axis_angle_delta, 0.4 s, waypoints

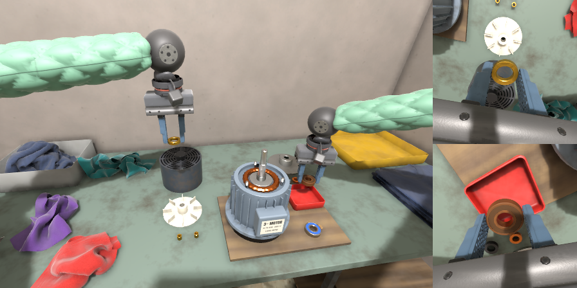R 557 -526 108, 0 0 -100, 47 88 0, 46. L 644 -107 302, 0 0 -100, 22 97 0, 33. Camera 147 -38 567, 81 -31 -50, -36 -93 0

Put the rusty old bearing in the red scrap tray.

right position: 0.0 0.0 -0.9; rotation: 0.26 -0.97 0.05 0.3; gripper: 3.6
left position: -0.1 0.0 0.1; gripper: 0.0
